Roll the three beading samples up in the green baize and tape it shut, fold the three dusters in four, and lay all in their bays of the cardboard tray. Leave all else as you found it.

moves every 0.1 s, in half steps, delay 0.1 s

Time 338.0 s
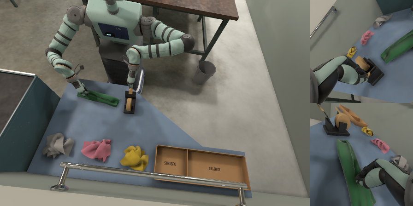C564 R416711364520596518539509408000t511538603i518542605m503542604e353696428 L487690368499600496507504600000t512466605i518457606m504459606e562630404

hold
hold
hold
hold
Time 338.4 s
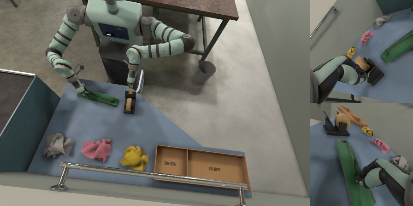C564 R416711364520596518539509408000t511538603i518542605m503542604e353696428 L487690368499600496507504600000t512466605i518458605m504459606e562630404

hold
hold
L500496498
L499496494
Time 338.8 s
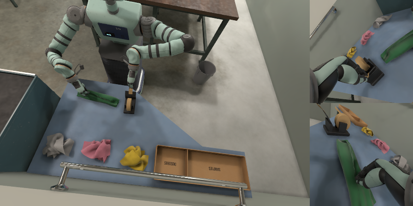C564 R416711364520596518539509408000t511538603i518542605m503542604e353696428 L487690368499600496507504600000t511465605i518458605m504459606e562630404

L500494492
L498492489
L499492487
L499492487
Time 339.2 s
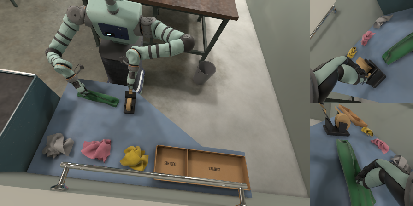C564 R416711364520596518539509408000t511538603i518542605m503542604e353696428 L487689365499600496507504600000t511465605i518458605m504459606e561630404

L498490489
L499490487
L499490487
L498488489e491494496
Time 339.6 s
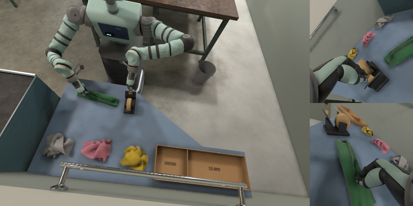C564 R416711364520596518539509408000t511538603i518542605m503542604e353696428 L487688362499600496507504600000t511465605i518458605m504459606e561629403

L498488491e496490499
L498486491
L500486492
L500484492
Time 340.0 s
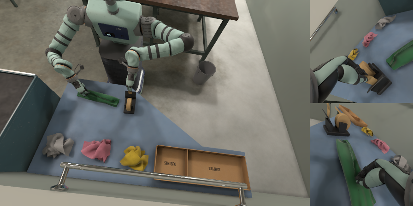C564 R416711364520596518539509408000t512538603i518543605m503542604e353697428 L486686359499600496507504600000t511465605i518458605m504459606e560628403

L499484496
L499482496
L498482498
L498484500
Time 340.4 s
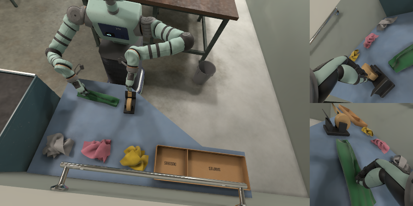C564 R416711364520596518539509408000t512538603i518543605m503542604e353696428 L486682358499600496507504600000t511465605i518458605m504459606e560627403

L500484500
L500482500
L498482500
L498484500
